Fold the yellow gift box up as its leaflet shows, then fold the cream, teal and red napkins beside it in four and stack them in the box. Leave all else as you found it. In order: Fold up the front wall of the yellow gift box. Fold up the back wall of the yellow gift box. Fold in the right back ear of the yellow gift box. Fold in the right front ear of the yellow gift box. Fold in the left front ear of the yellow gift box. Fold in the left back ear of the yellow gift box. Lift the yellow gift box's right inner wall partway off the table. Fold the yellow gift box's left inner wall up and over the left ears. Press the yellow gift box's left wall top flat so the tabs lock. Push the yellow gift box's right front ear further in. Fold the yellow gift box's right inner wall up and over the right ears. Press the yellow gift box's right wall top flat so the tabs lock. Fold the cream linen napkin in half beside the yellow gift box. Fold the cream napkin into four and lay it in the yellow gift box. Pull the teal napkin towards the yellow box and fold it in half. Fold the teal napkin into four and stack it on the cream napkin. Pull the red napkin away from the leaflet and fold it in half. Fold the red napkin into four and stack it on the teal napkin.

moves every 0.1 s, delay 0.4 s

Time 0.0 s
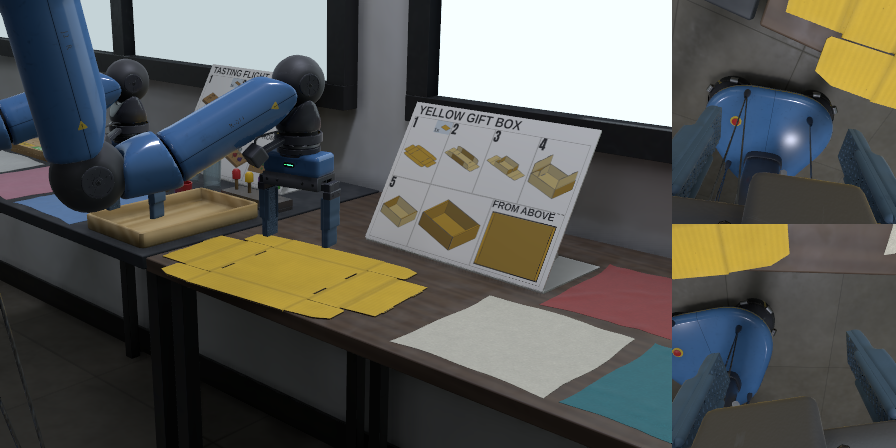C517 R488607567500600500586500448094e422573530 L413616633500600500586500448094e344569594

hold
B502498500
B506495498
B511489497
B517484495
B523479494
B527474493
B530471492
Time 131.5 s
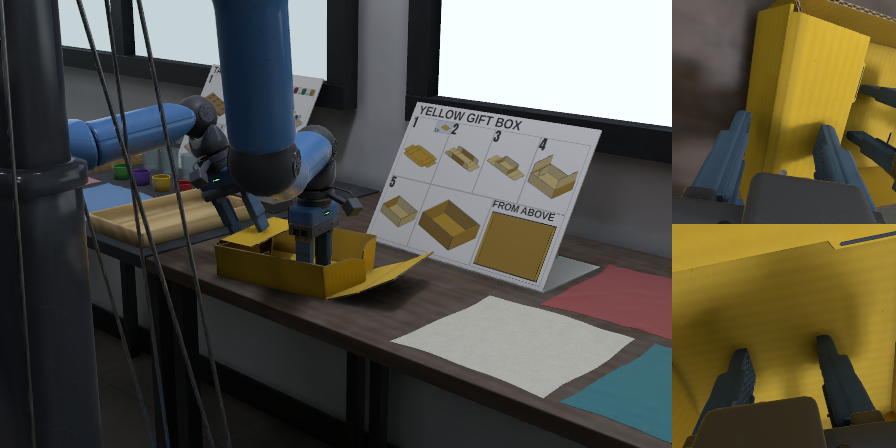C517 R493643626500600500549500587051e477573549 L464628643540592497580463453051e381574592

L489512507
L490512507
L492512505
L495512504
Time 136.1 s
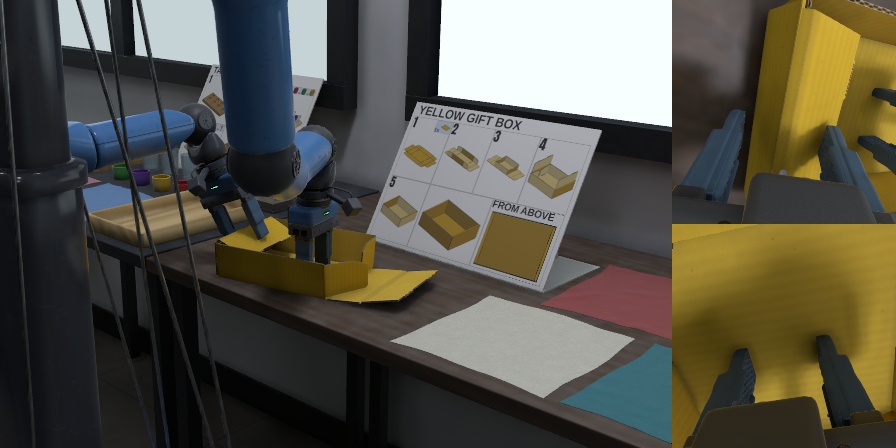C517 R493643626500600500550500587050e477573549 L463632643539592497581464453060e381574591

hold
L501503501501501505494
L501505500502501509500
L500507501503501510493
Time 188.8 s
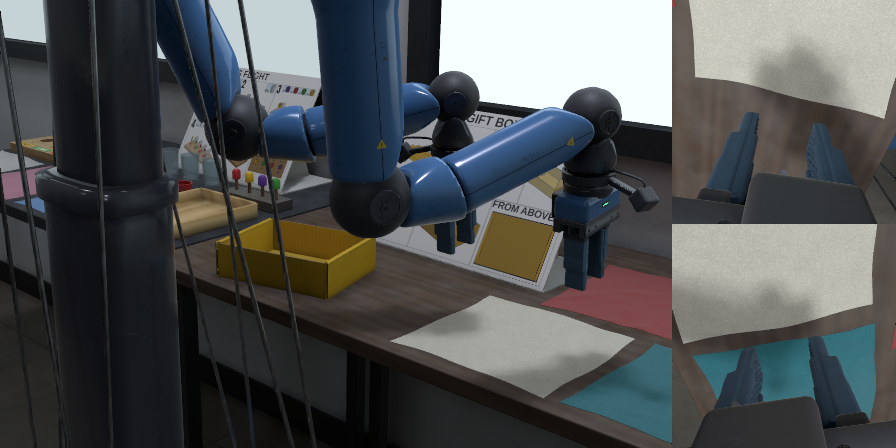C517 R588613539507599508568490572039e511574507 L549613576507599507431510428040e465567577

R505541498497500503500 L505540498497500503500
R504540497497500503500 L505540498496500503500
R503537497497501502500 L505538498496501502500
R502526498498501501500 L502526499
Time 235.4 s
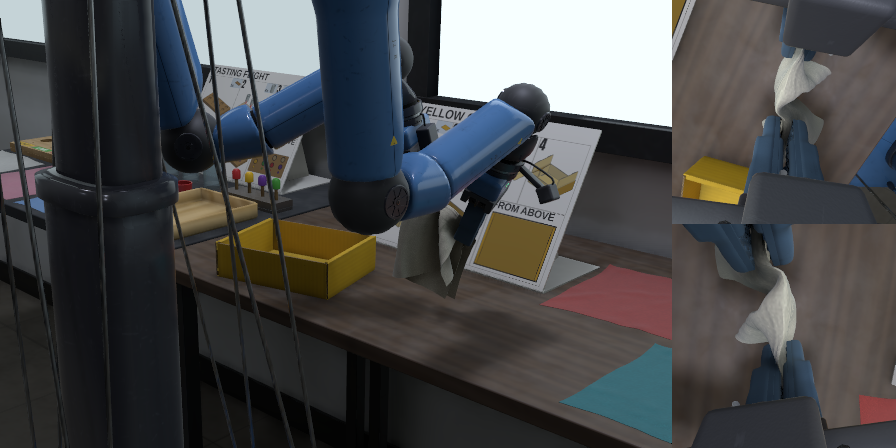C517 R552611581473592529544485589006e511574510 L536599588526597504456515412008e447572581

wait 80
R502495498499500497500
R505491496497501493500
R505489496496502492500
R504489497496502492500
R504489497496501492500
R503488497496501492500
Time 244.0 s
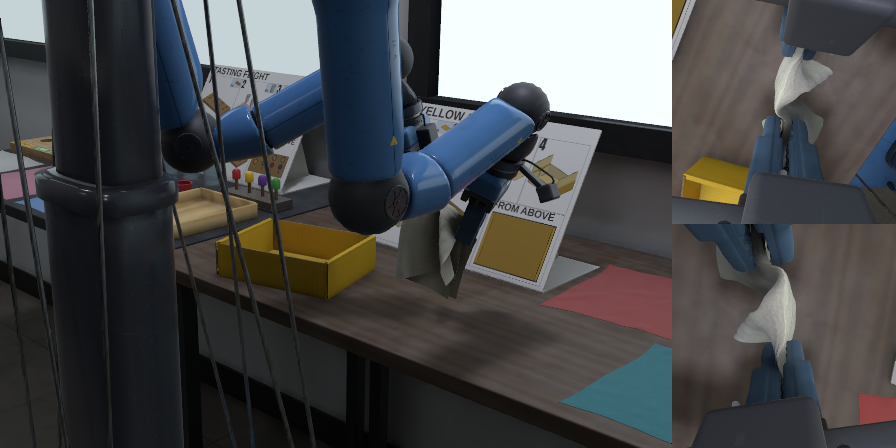C517 R553610581475592529544484589006e511574510 L536599588526597504456515412008e447572581

R503487498496501492500
R502489498496501493500
R501493499498501496500
hold
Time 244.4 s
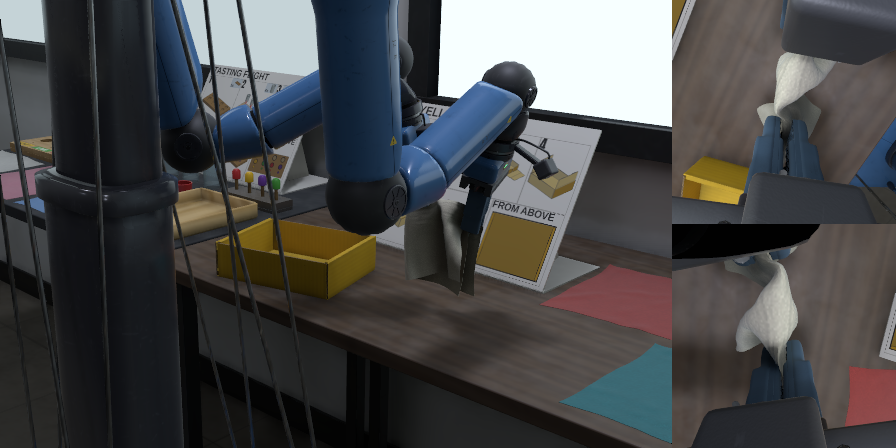C517 R555606579487596523544485589006e511574510 L536599588526597504456515412008e447572581

hold
hold
hold
hold
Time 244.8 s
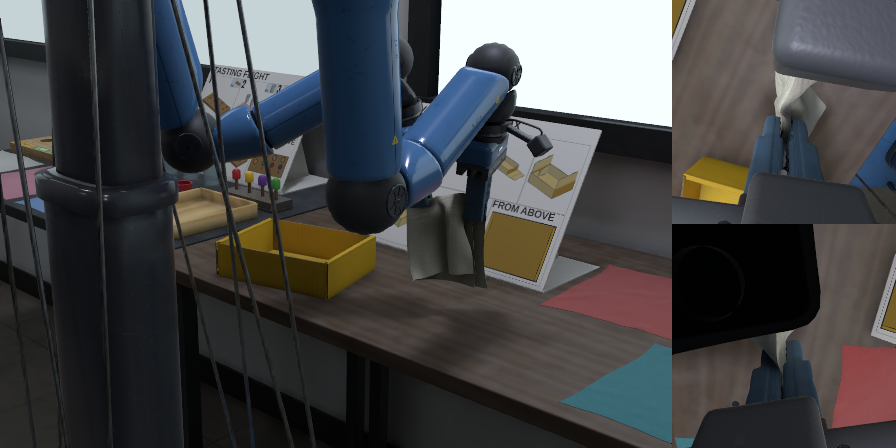C517 R556601578497598519544485589006e511574510 L536599588526597504456515412008e447572581

hold
hold
hold
hold
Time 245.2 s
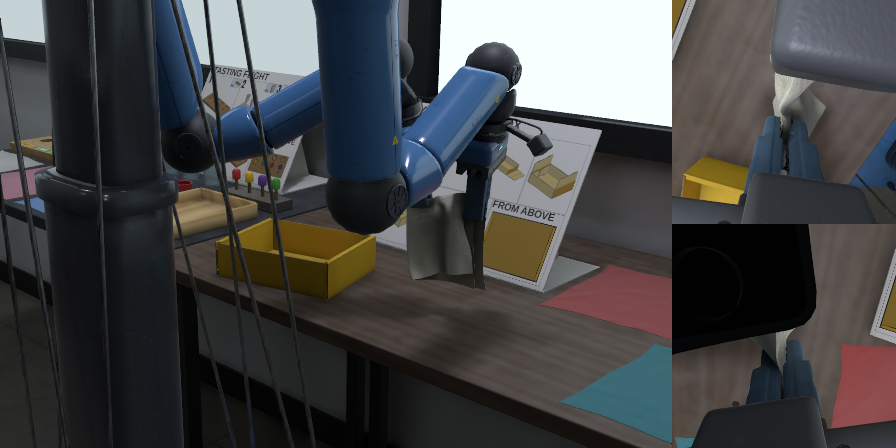C517 R556601578497598519544485588006e511574510 L536599588526597504456515412008e447572581

R500500500500500499500
hold
hold
hold
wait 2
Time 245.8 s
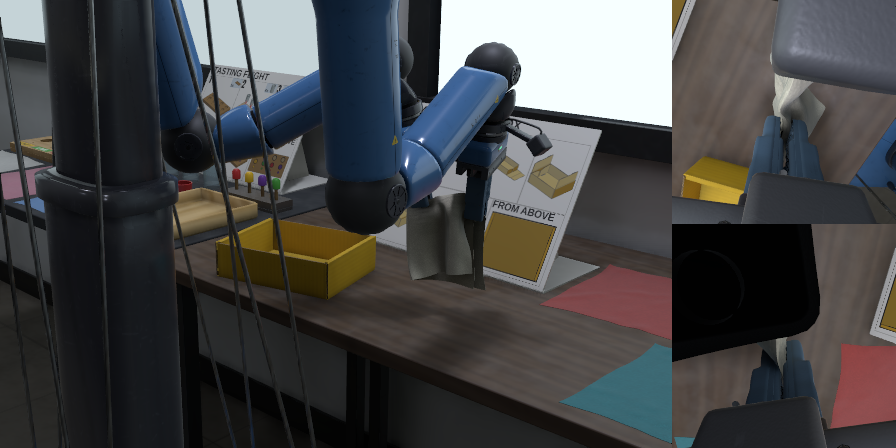C517 R556601578498598519544484588006e511574510 L536599588526597504456515412008e447572581

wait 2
R498500501501505502500 L500499504501504502500
R496502502502510504500 L500499508502509504500
R495503503503511505500 L500499509503511505500
R495503503503511506500 L500499509504511505500
R494504503504511506500 L500498509505511506500
R494504503505511506500 L500498509505511506500
R494504503506511507500 L501498509505511506500
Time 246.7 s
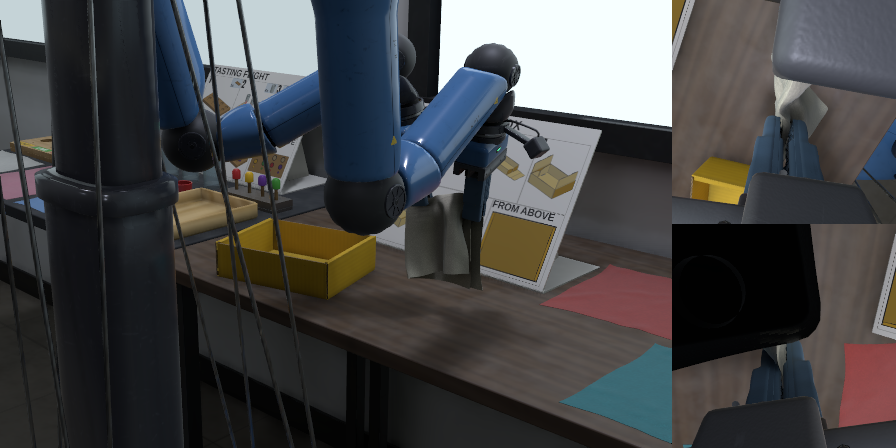C517 R555601579497598520549484586006e510574509 L536599589524597504451515414008e449572581

R494504503506511507500 L501498508506511506500
R494504504507511506500 L501498508507511507500
R494504505508511506500 L501498508508512507500
R494505504508511506500 L501498507508511506500
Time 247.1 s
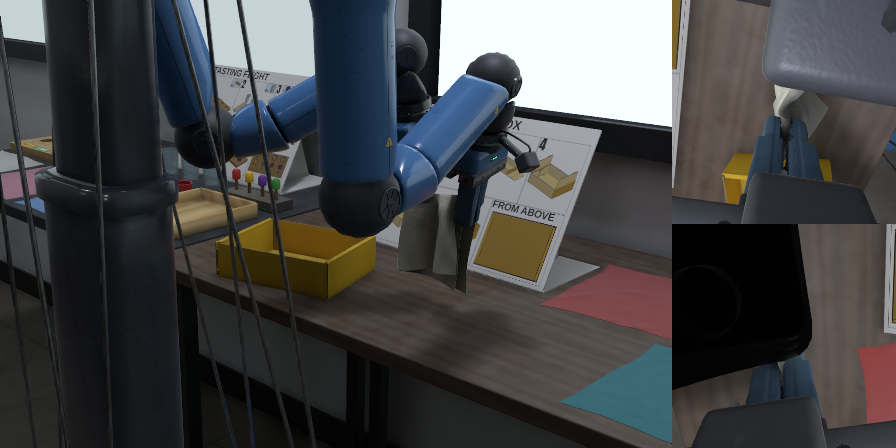C517 R552603580492596527566485574006e508574507 L536598593515599507434515426007e454571582

R494505504508511506500 L501498506508511506500
R493505505508512506500 L501498506509511506500
R493505506509512506500 L501498507509511505500
R493504506510511505500 L501498507509511505500
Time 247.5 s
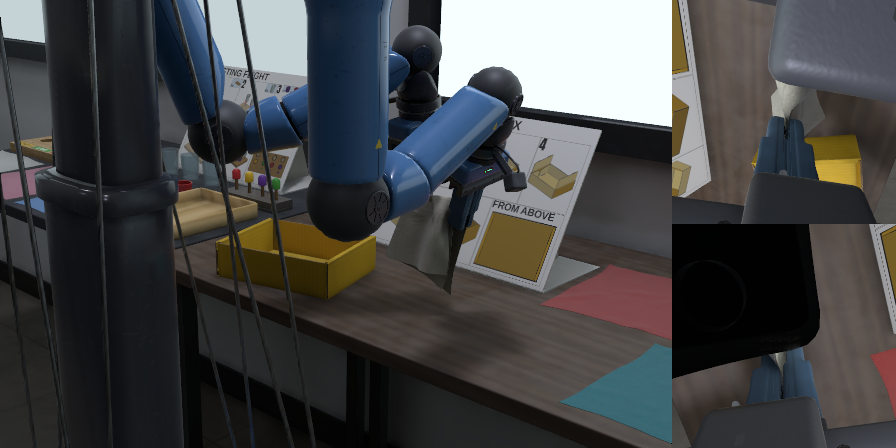C517 R550605582488592538577485561006e504574503 L537597597508599514422515439002e459569582

R493504507510511505500 L502498506510511505500
R493505507511511505500 L502498505511511505500
R493505508511511504516 L501498505511511504500
R494505508511511504500 L501498504511511503500
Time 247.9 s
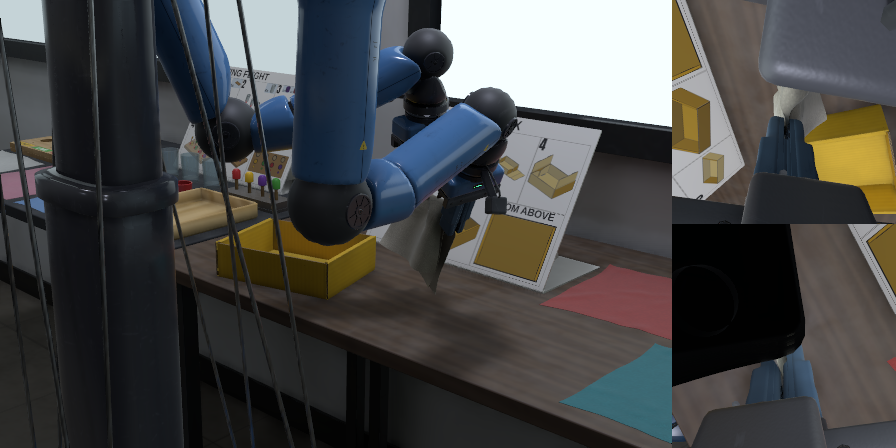C517 R547608584488584553589486542006e499574498 L538597600502596527411514457002e461568581

R494504507511510503500 L501499504511511503500
R496502504507507502500 L500499502507507502500
hold
hold
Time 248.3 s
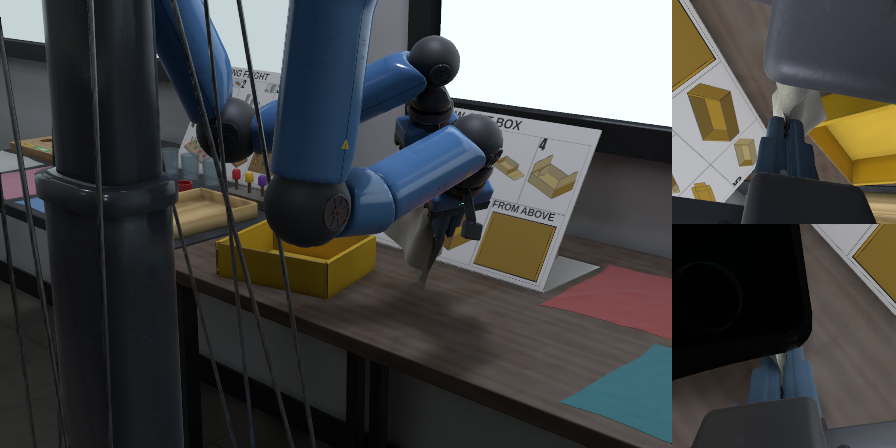C517 R544610587492575566596487527006e493572491 L538596602501592540404513473002e462568579

L501500501
hold
R500500500
hold
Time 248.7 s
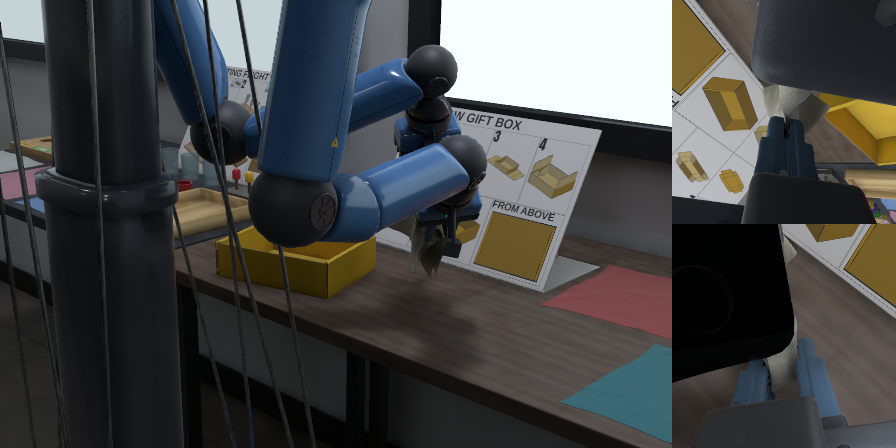C517 R542611590498566575599489513022e490571487 L538595604504586551402512487002e460569578

hold
hold
hold
hold
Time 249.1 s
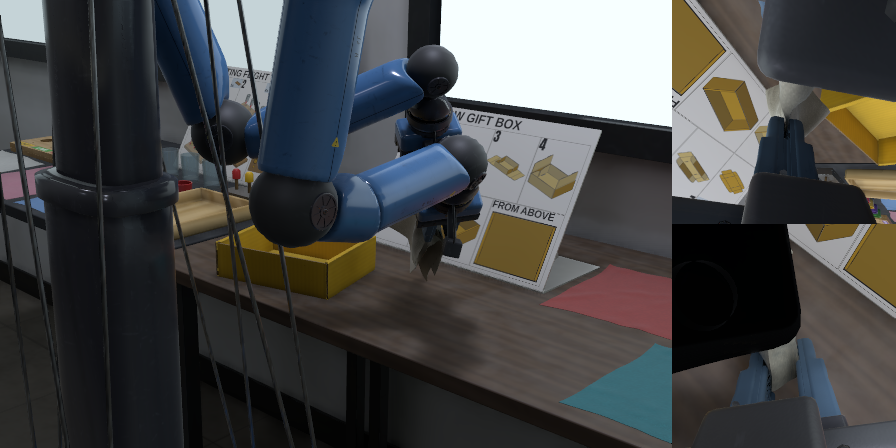C517 R542611590498566575598489513022e490571487 L539596604504586551402512487002e460569578

hold
hold
hold
hold
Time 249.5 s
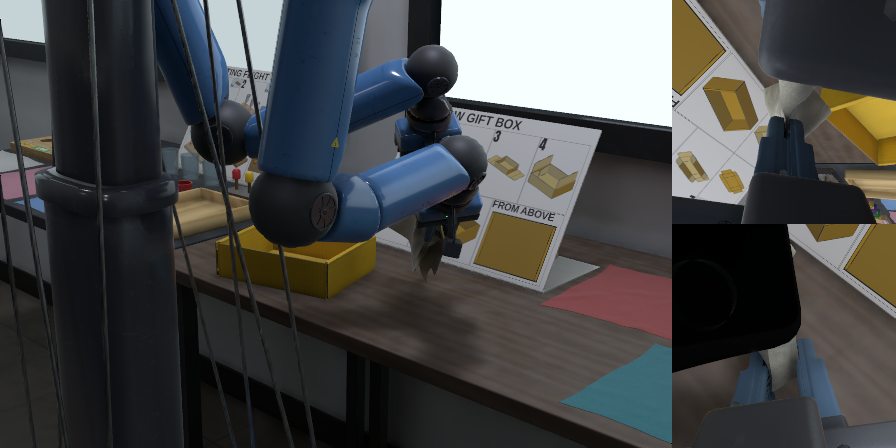C517 R542611590498566575598489513022e490571487 L539595604504586551402512487002e460569578

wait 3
R498496498500500500492
R496493496500500500490
R497495497500500500478
hold
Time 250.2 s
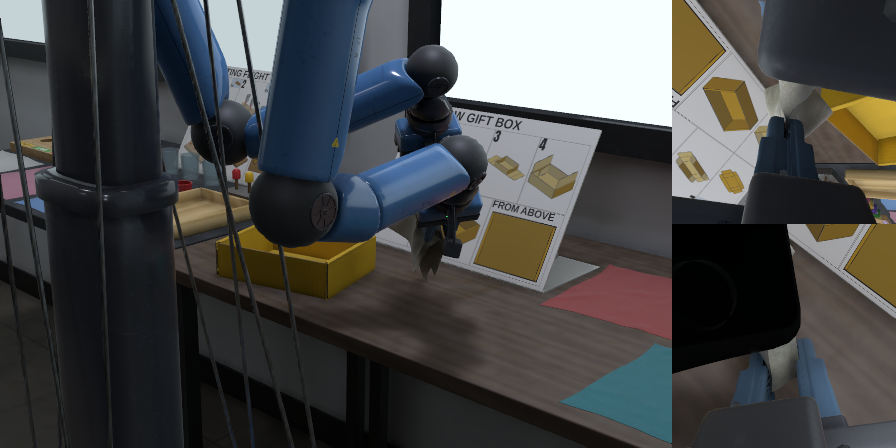C517 R542611590498566575598489513022e490571487 L539596604504586551402512487002e460569578

R499500500
L500500500
hold
hold
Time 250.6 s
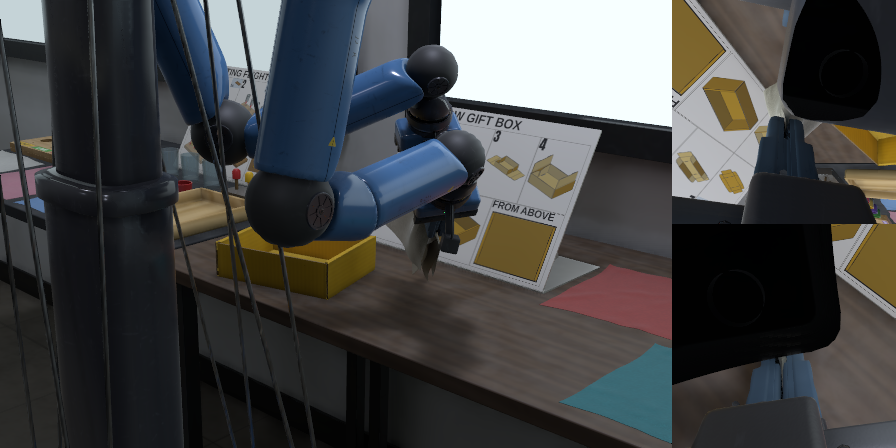C517 R541609589498566575598489513006e489570486 L539595604504586551402512487002e460569578

hold
hold
hold
hold
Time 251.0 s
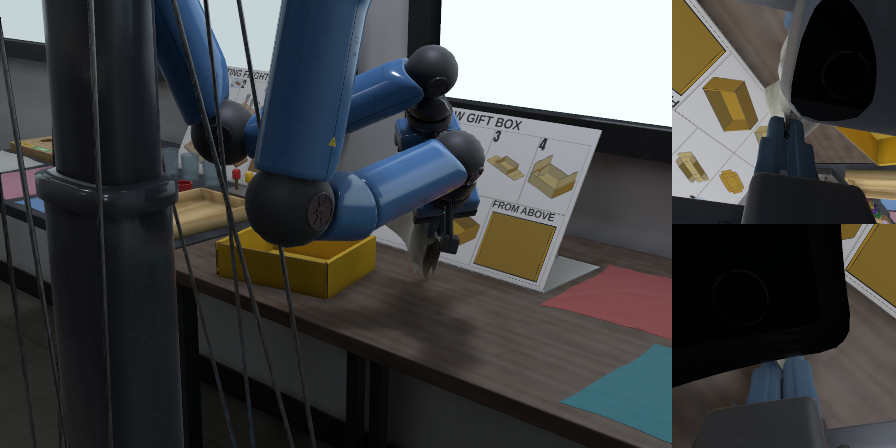C517 R541609589498566575598489513006e489570486 L539596604504586551402512487002e460569578

hold
hold
hold
hold
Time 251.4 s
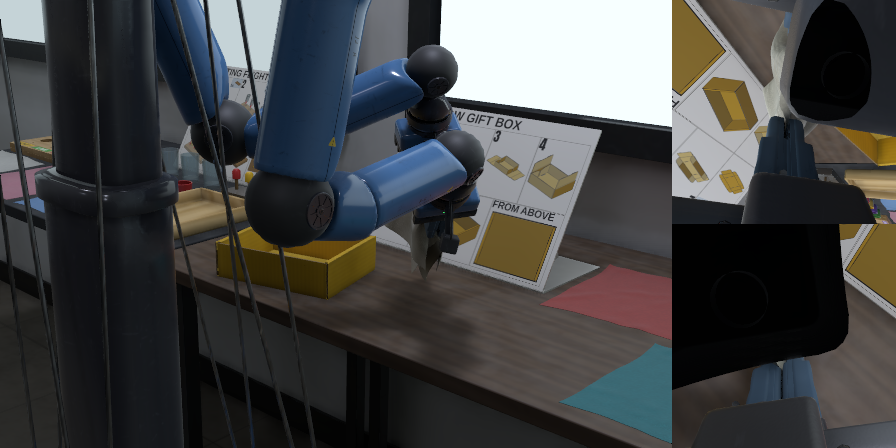C517 R541609589498566575598489513006e489570486 L539596604504586551402512487002e460569578

hold
hold
hold
hold
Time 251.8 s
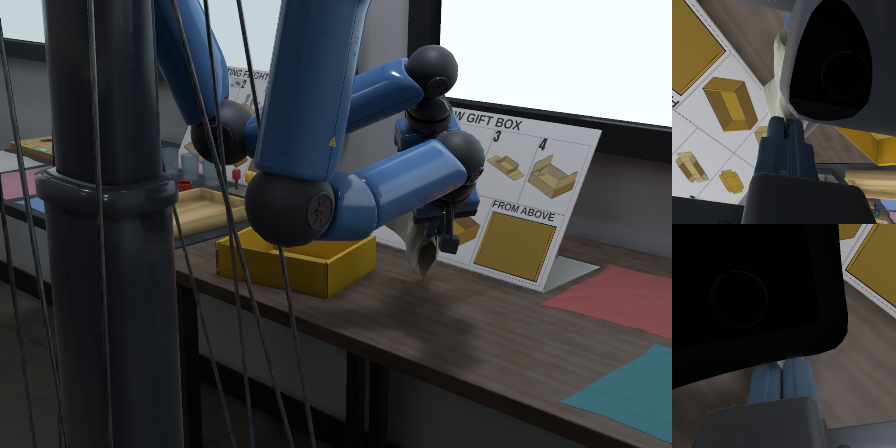C517 R541609589498566575598489513006e489570486 L539596604504586551402512487002e460569578

hold
hold
hold
hold
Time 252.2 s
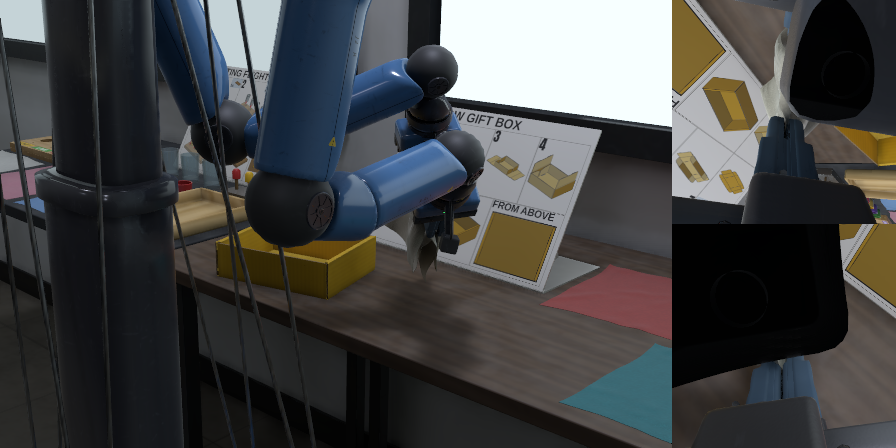C517 R541609589498566575598489513006e489570486 L539596604504586551402512487002e460569578

hold
hold
hold
hold
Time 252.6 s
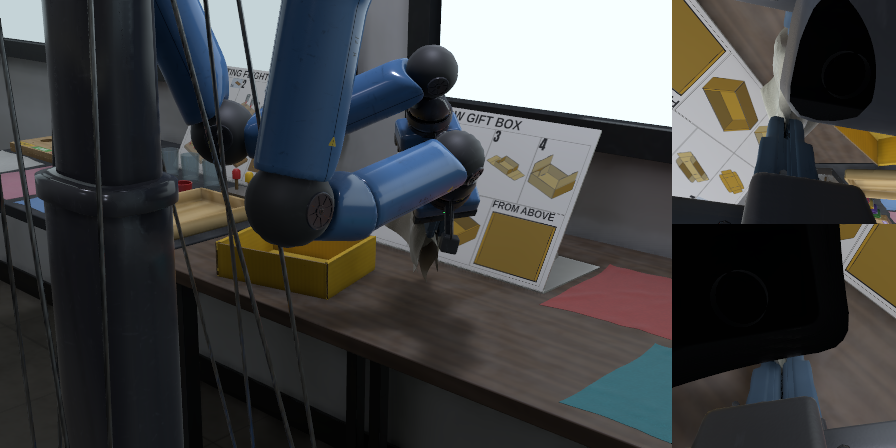C517 R541609589498566575598489513006e489570486 L539596604504586551402512487002e460569578

hold
hold
hold
hold
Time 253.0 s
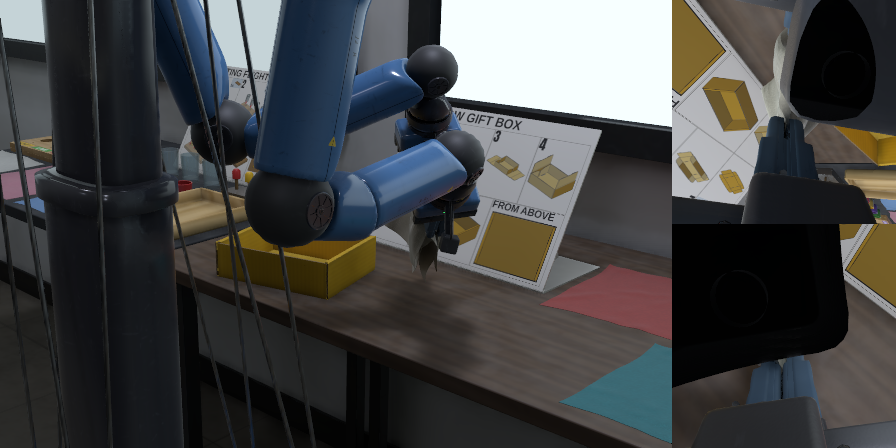C517 R541609589498566575598489513006e489570486 L539596604504586551402512487002e460569578

hold
hold
hold
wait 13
L500500500500500500521
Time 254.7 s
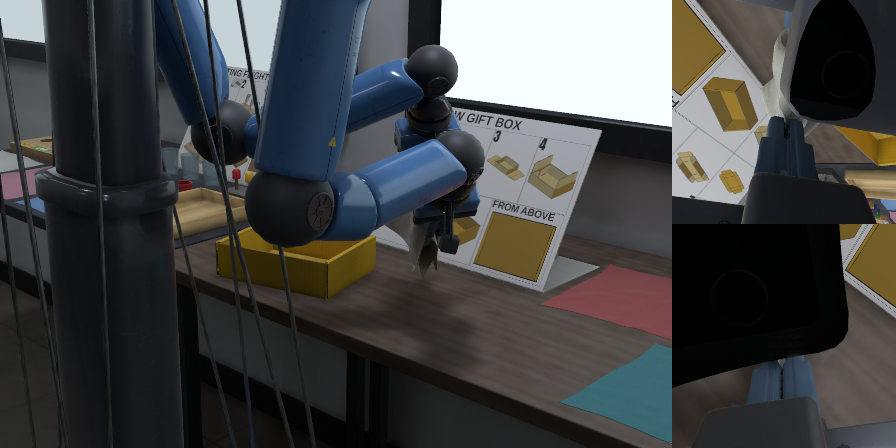C517 R541609589498566575598489513006e489570486 L539596604504586551402512487002e460569578

hold
hold
hold
hold
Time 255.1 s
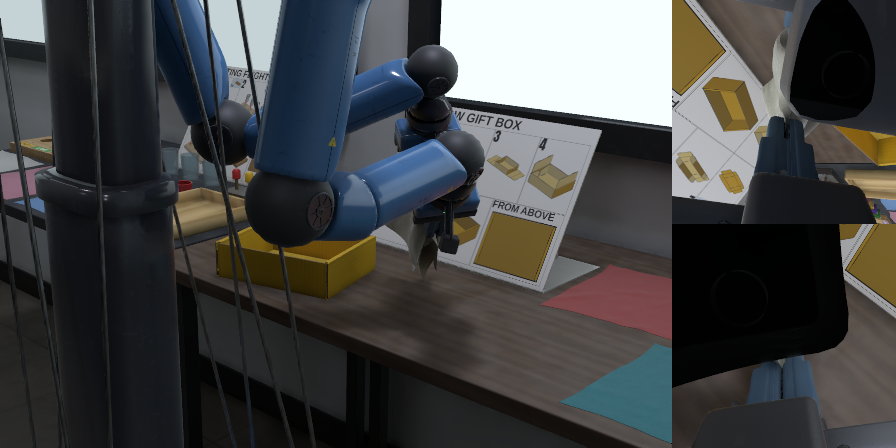C517 R541609589498566575598489513006e489570486 L539596604504586551402512487002e460569578

hold
hold
hold
L500499500500500500505
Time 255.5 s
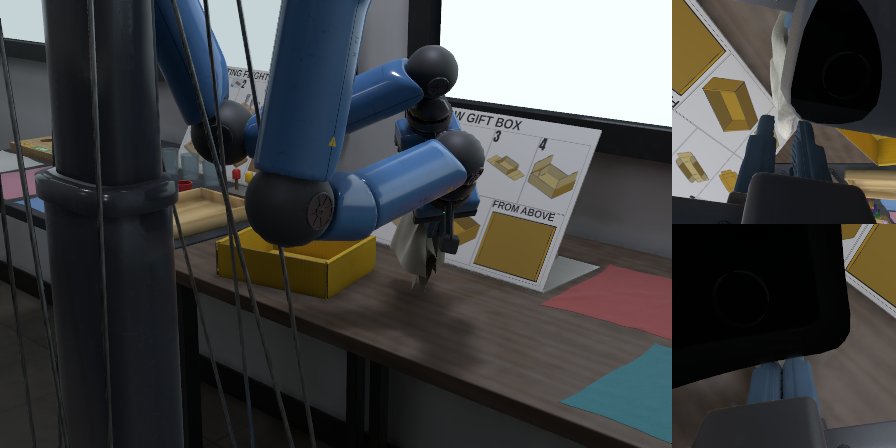C517 R541609589498566575598489513006e489570486 L539596604504586551402512487023e460569578

L500495502498504501500
L501490504494508502500
L503490507492510503500
L505492510492510504503
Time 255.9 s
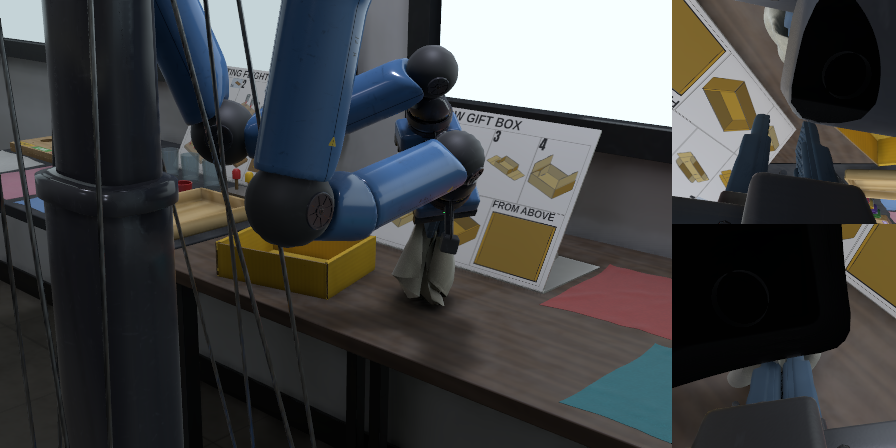C517 R541609589498566575598489513006e489570486 L539596604504586551402512487028e460569578

R500495498497504501500 L507495512492510503500
R500488496494509503500 L509497512492510503500
R500484494492511503500 L509499511492510503500
R500484494492512503500 L509500511492511503505
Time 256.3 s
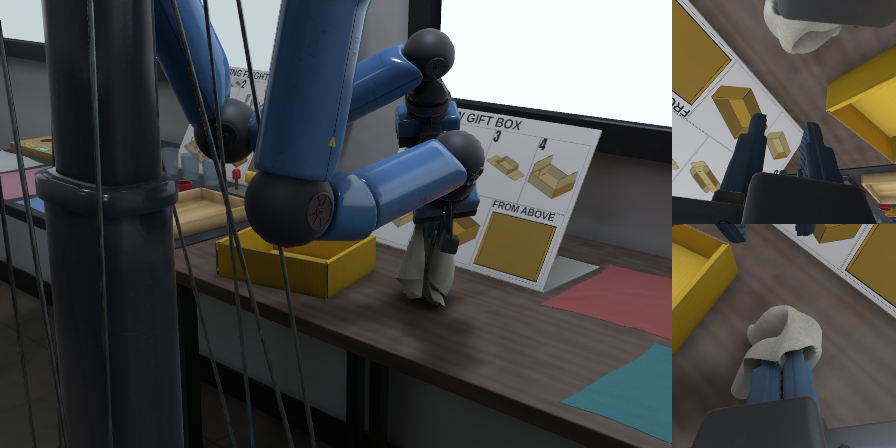C517 R541609589498566575598489513006e489570486 L540592606506590543400508498031e461568579

R500484494492513504500 L509502511492511503500
R500484494492512504500 L510502511492510503500
R500485495492512504500 L509503511493510503500
R500484495492513504500 L509503511493510503504
